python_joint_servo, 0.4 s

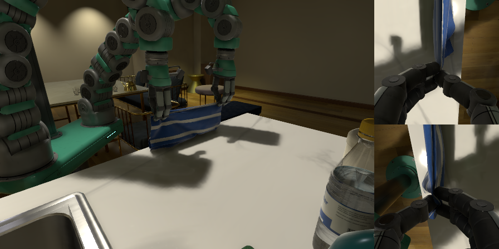R joints 5 4 -9 23 23 27 38, 506 -153 1031, -7 7 -100, 70 -70 -10, 0, tips 0 -7 145, 12 5 147, -12 5 145. L joints -18 16 0 8 -2 35 -28, 683 26 1033, -7 6 -100, -70 70 9, 0, tips 0 6 146, 12 -4 148, -12 -5 148. Camera 693 -691 1211, -17 92 -35, 98 18 -2
right.servo_j([0.089, 0.071, -0.166, 0.405, 0.394, 0.463, 0.665])
right.gripper.move(0.000)
right.move_thumb(0.000, -0.007, 0.145)
right.move_index(0.012, 0.005, 0.147)
right.move_middle(-0.012, 0.005, 0.145)
left.servo_j([-0.309, 0.281, -0.001, 0.135, -0.041, 0.614, -0.485])
left.gripper.move(0.000)
left.move_thumb(0.000, 0.006, 0.146)
left.move_index(0.012, -0.004, 0.148)
left.move_middle(-0.012, -0.005, 0.148)

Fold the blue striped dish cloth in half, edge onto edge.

right.servo_j([0.176, 0.141, -0.108, 0.374, 0.337, 0.465, 0.591])
right.move_thumb(0.000, 0.016, 0.131)
right.move_index(0.012, -0.015, 0.136)
right.move_middle(-0.012, -0.011, 0.137)
left.servo_j([-0.320, 0.370, -0.032, 0.040, -0.061, 0.657, -0.436])
left.move_thumb(0.000, -0.020, 0.130)
left.move_index(0.012, 0.019, 0.135)
left.move_middle(-0.012, 0.016, 0.137)
